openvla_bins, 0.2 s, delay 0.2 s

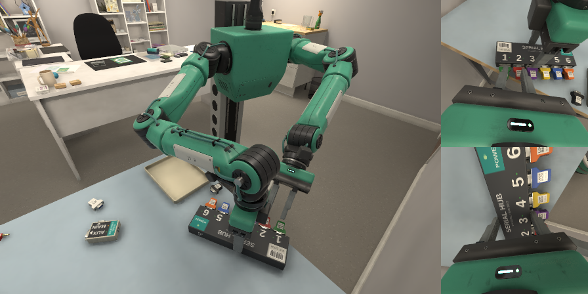R 55 205 501, -4 80 60, 37 -55 75, 70. L 141 163 526, -41 89 -18, -87 -32 39, 28. Camera 1300, 3 -80 -60

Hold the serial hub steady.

131 127 129 128 135 133 139 128 128 128 128 128 128 66
